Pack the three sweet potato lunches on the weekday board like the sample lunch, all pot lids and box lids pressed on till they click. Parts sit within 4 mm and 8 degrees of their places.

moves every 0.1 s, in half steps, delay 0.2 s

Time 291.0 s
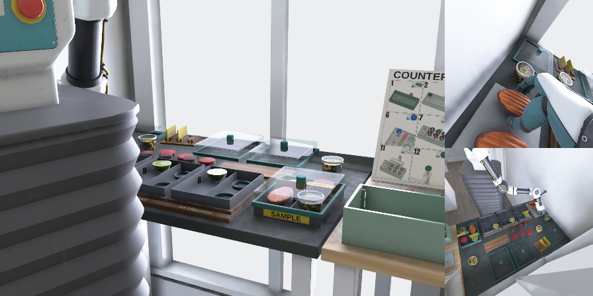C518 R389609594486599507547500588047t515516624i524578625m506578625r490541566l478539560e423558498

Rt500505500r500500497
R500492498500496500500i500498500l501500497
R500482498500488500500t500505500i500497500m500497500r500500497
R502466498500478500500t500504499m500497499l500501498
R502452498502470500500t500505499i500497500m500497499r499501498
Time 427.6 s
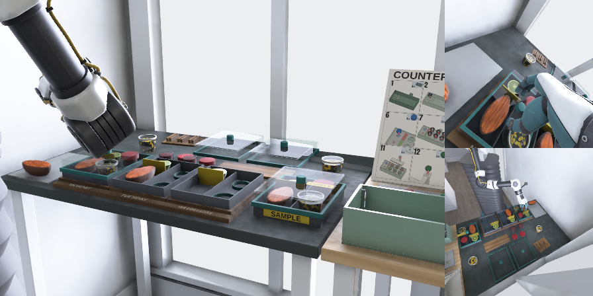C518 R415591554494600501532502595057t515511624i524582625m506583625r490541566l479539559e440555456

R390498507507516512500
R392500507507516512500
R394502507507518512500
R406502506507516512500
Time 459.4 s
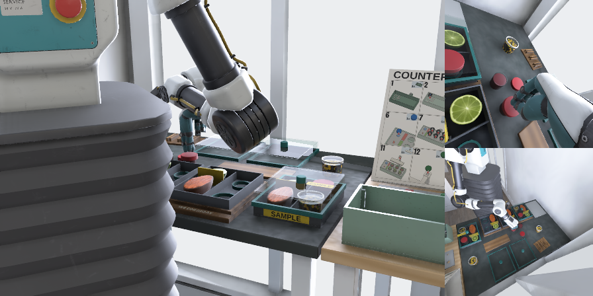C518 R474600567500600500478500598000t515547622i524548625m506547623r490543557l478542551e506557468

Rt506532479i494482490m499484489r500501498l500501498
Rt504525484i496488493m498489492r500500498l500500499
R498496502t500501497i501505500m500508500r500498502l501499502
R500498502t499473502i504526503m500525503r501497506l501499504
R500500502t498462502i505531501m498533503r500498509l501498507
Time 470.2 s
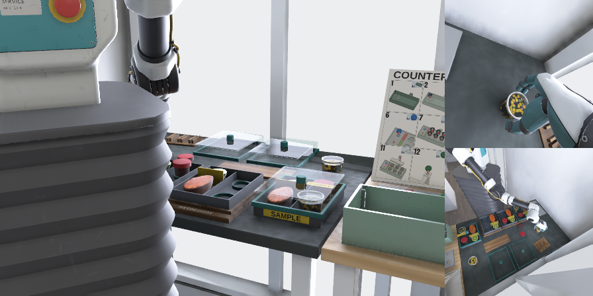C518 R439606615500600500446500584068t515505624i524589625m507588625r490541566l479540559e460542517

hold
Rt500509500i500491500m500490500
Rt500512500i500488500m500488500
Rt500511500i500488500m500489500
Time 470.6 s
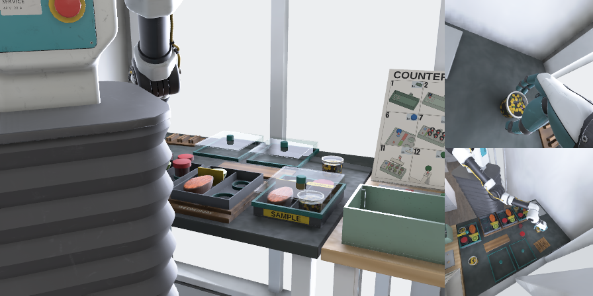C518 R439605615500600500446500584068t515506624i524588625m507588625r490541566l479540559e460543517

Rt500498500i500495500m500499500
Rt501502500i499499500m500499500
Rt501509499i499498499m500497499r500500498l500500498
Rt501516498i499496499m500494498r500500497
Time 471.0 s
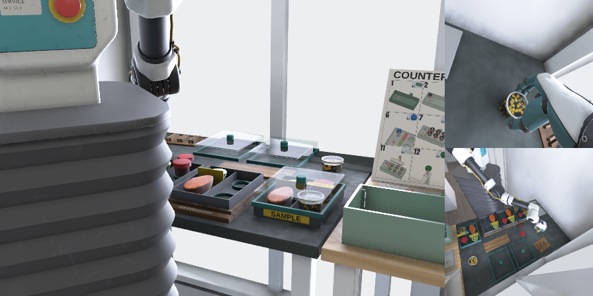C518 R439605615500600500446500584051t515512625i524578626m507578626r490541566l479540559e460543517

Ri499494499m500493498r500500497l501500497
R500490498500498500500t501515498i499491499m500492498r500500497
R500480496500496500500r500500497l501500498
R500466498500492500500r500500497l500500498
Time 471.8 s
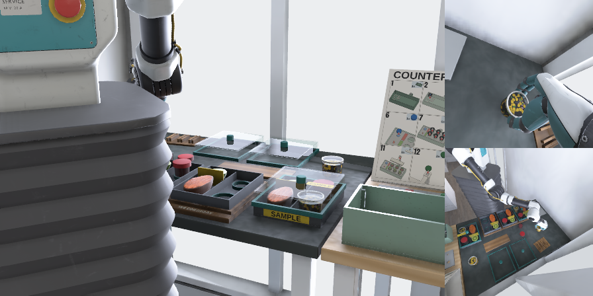C518 R439599614500600500441500581048t515515624i524577625m507577625r490540559l479540554e461543517

R515438427500466500500
R521462396500464500500r499501499l500501499
R526482376498462500500
R526490372498462500500
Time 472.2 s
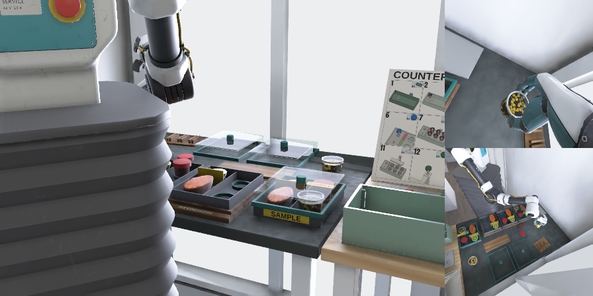C518 R441586606500600501426500568048t514515624i524577625m507577625r490541557l479541552e468546514

R528496372498460500500
R526498374498460500500
R526500374498460500500
R526500374498462500500
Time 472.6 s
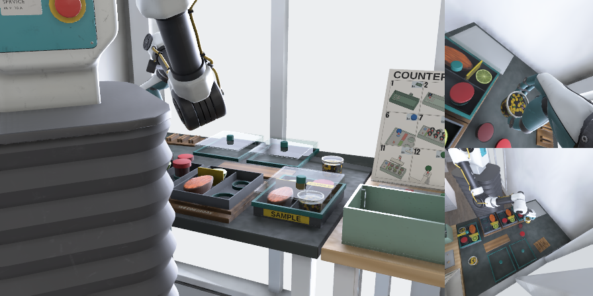C518 R446585585500600501413500550048t514515624i524577625m507577625r490542556l478542552e484555499

R526500374498462500500
R528498374498462500500
R526498376498462500500
R526500374496462500500
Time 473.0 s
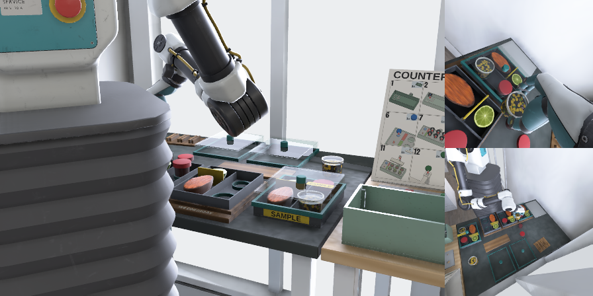C518 R451585562501600502404500526048t514515624i524577625m507577625r490542556l478542552e503554486

R526502374496462500500
R524504378498462500500
R521510392498466500500
R516520413498472502500
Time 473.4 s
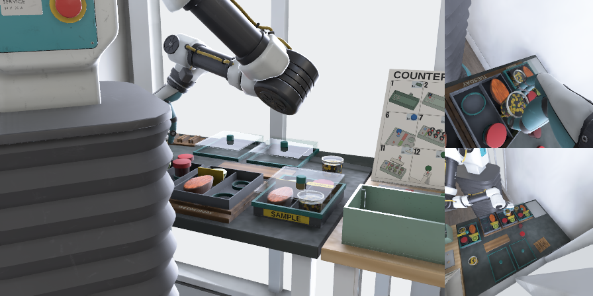C518 R457585535501600501400501498048t514515624i524577625m507577625r490542556l478542552e526541475

R508530443498478502500
R504530468498484500500
R499518488
hold
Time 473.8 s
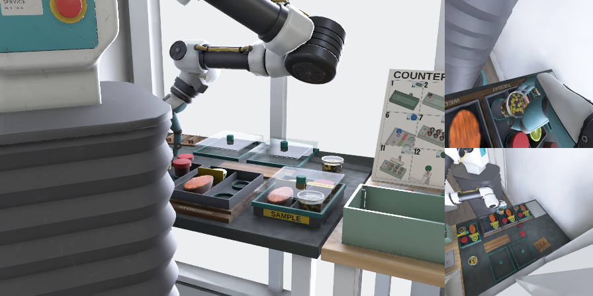C518 R460590520500600501402500480048t514515624i524577625m507577625r490542556l478542552e538526472

hold
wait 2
R496498500
R496500502
hold
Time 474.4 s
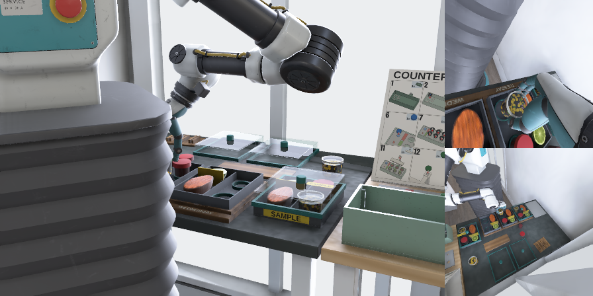C518 R461591519500600500402500478048t514515624i524577625m507577625r490542556l478542552e536530469

R496500504
R496498502t502515498i500493499m499492499r500501499l500500499
hold
hold
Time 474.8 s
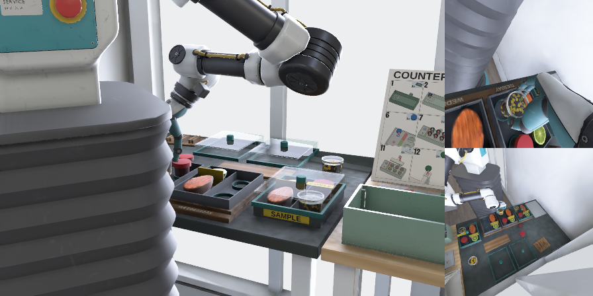C518 R460592519500600500402500478048t514515624i524577625m507577625r490542556l478542552e535531469

R496514500
R498528500
R498538500
R498538500
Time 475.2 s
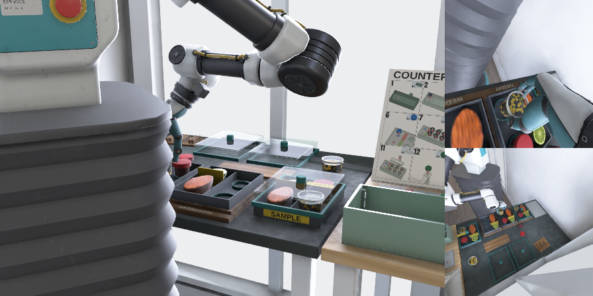C518 R460592520500600500402500478047t515515624i524577625m506577625r490543556l478542551e534533468

R496532500
R496524500
R498512500
hold
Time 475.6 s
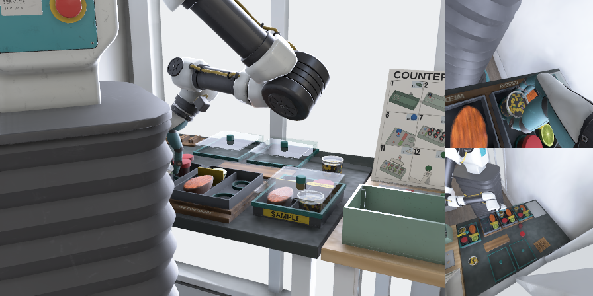C518 R460600520500600500402500478047t515515624i524577625m506577625r490543556l478542551e527542463

hold
Rt500511499i499494500m500495499
Rt500504500i500498500m500498500
Rt500499500i500501500m500501500
Rt500497500i500503500m500503500
Rt500495500i500505500m500505500
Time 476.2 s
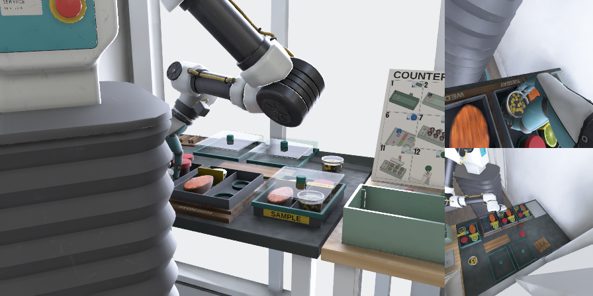C518 R460602520500600500402500478048t515514624i524578625m506577626r490543556l478542551e526544462

Rt500491500i500509500m500510500r500499504l501499504
Rt500494500i500507500m500508500r500499503l500499503
Rt501494500m500504500r500498506l501498505
Rt501494500i499500500r500499504l500500503
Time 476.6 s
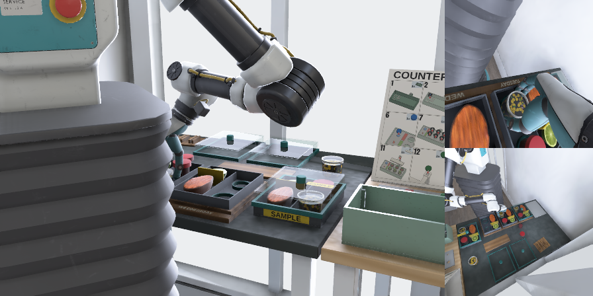C518 R460602520500600500402500478058t514511624i524584626m506584626r490542557l478541552e526544462

R500498500l500500503
Rt502494500r500500502l500500502
R500496500r500500502
R500492500t503494500r500500502l501500501
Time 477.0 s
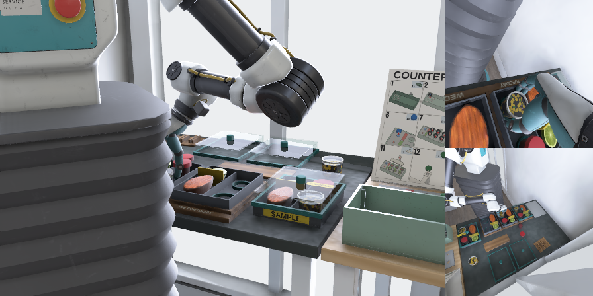C518 R460601520500600500402500478064t514508625i524587626m506588626r490541562l478540557e526543462

R498480500500506500500t501497500r500500502l501500501
R498468502500514500500t499502500
R501454516500524500500l500499501
R508448534500532500500t499503500
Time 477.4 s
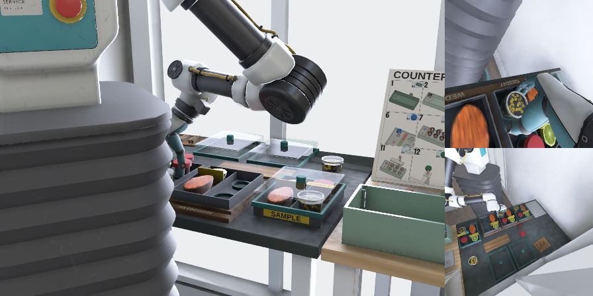C518 R461600520500600500402500479069t516503625i524587626m506588626r490541565l479540558e527542463

R514456557500538500500
R519472573500540500500
R520486583500542502500
R522490587502542500500
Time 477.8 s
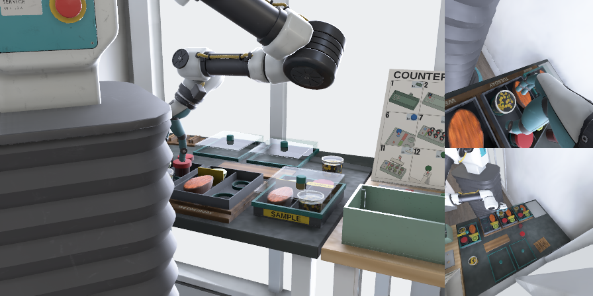C518 R462592525500600500400500498067t515506625i524587626m506588626r490541566l478539559e538526471

R522496585502542500500
R522496585502542500500
R524498585500542500500
R526498584500542500500
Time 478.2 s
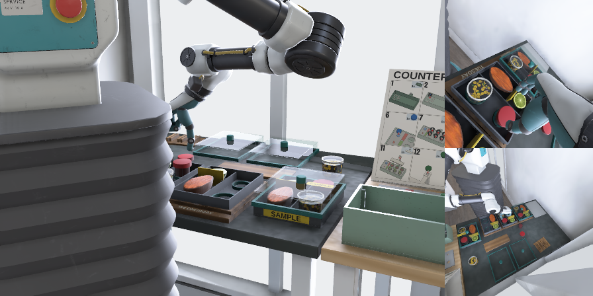C518 R467590541500600500403500526066t515506625i524587626m506588626r490541566l478539559e538525475

R526498582500542500500
R528498582502542500500
R532496582502542498500
R535498580502542498500
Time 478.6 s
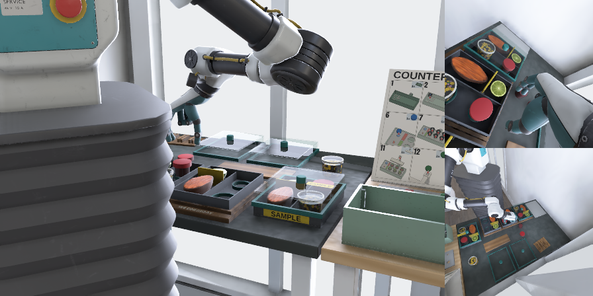C518 R472590558499600500414500552066t515506625i524587626m506588626r490541566l478539559e532533477

R537496578500542498500
R539498576500542500500
R543496575502542500500
R545498575502542498500
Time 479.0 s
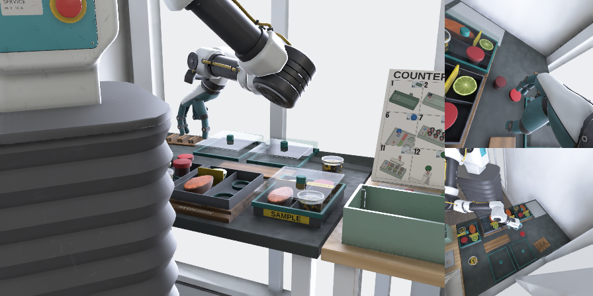C518 R479590573500600500432500573066t515506625i524587626m506588626r490541566l478539559e525540482

R547496573502542498500
R547496573500542498500
R547496573502542498500
R547498573502542498500
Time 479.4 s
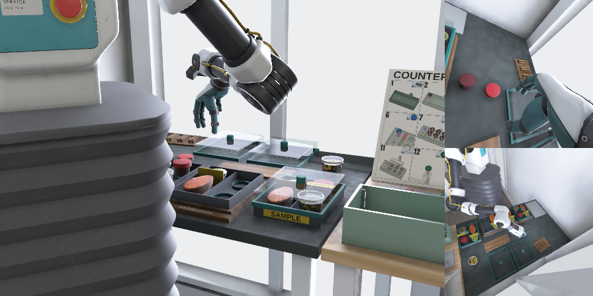C518 R487590588499600500455500589066t515506625i524587626m506588626r490541566l478539559e517544489

R547498569502540498500
R544496565502538500500
R536496556500532500500
R529496542500526498500
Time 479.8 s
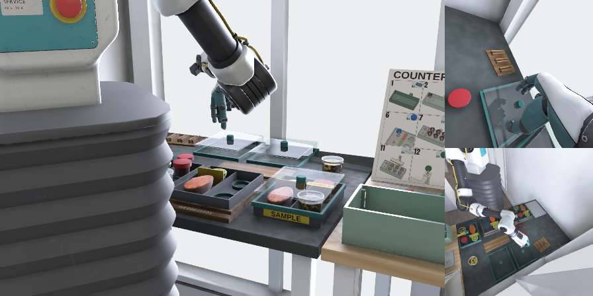C518 R497590602500600500481500598066t515506625i524587626m506588626r490541566l478539559e507545498

R516496523
R507496508502506498500
hold
hold
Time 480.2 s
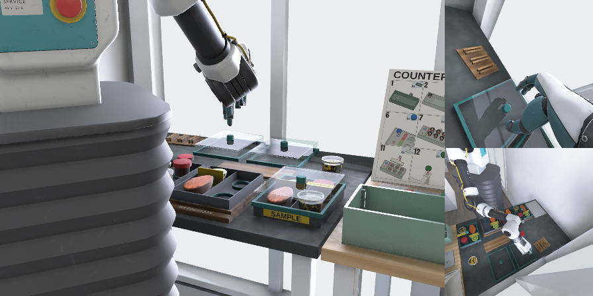C518 R503590611500600499499501600066t515506625i524587626m506588626r490541566l478539559e500543507

hold
R498496496
R498498496t500505500i500495500m500494500
R500508498t500511500i500489500m500488500
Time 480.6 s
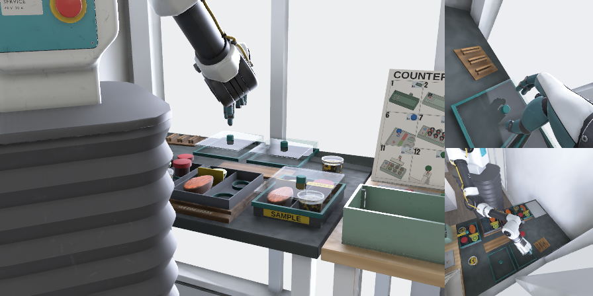C518 R503590611500600500499500600066t515506625i524587626m506588626r490541566l478539559e500543507

R500524498t500511500i500488500m500488500
R500536498t500510500i500489500m501489500
R500542498t500508500i500495500
R500540498t500503500i500497500
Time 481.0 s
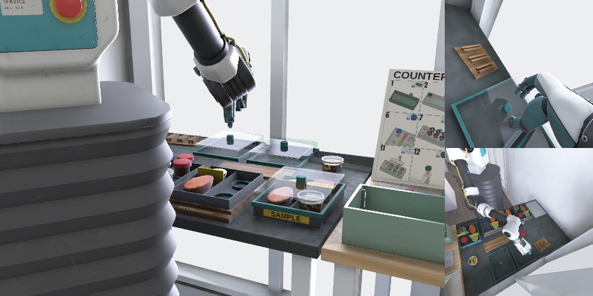C518 R503593611500600500499500600044t515517625i524575626m506575626r490541566l478539559e499544507

R500536496t500499500
R500526498t501506498i500495499m499496498
R500516498t500502500i500499500m500500499
R498508498t500501500m500501500
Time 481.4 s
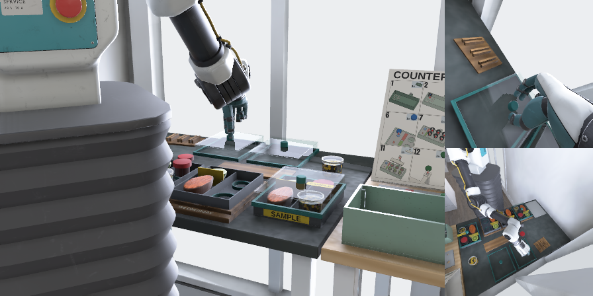C518 R503601611500600500499500600035t515521625i524571626m507570626r490541566l478539559e496545507

hold
hold
hold
hold
Rt500505500i500494500m500494500
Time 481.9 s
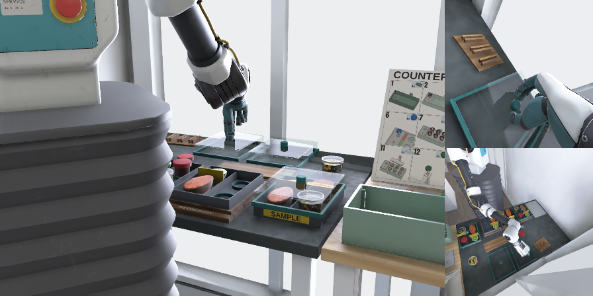C518 R503603611500600500499500600032t515523624i524570626m507570625r490541566l478539559e495545508

Rt500511500i500488500m500488500
Rt500505500i500496500m500497500
Rt501508498i499495498m500497498r500500499l501500499
Rt501513496i499495498m499496498r500500497l501500497
Rt501516495i499493498m499493498
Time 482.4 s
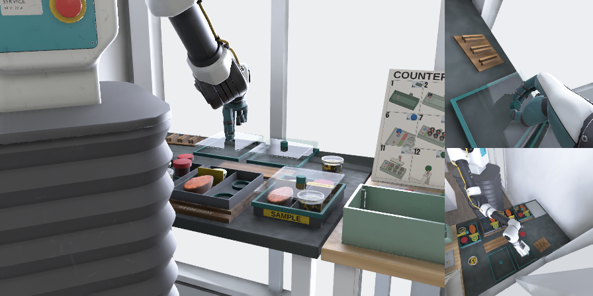C518 R503603611500600500499500600019t515529624i524563626m507563625r490541566l478539559e495545508

R498494498i499493498r500500497l501500497
R498486498t501515496i499492498m500494498r500500497
R500474498l501501498
R500458498i499491497m500493497r500500497l500500498
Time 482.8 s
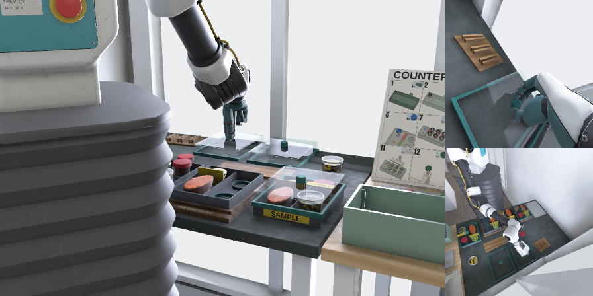C518 R503604611500600500499500600014t515532624i523562625m506561625r490540562l479539556e495545508

R500444496l500500498
R498428496
R493420490t502515495r500501498l500501498
R472426470
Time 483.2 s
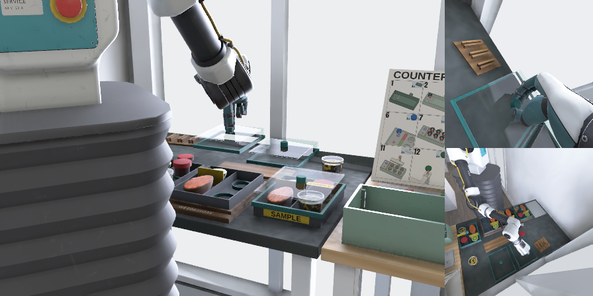C518 R503598611500600500499500600014t515532624i524561625m506561625r490540559l479539553e498545507

R450438445
R431460426r500501499l500501499
R422476417
R418492413
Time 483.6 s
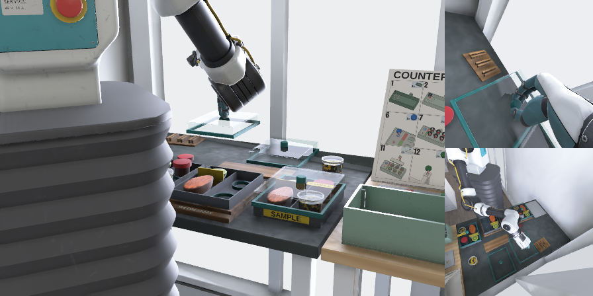C518 R497584605500600501499499600014t515532624i524561625m506561624r490541557l479540552e504545502

R418496413r499501499l500501500
R418498415
R418498413500498500500
R418500413
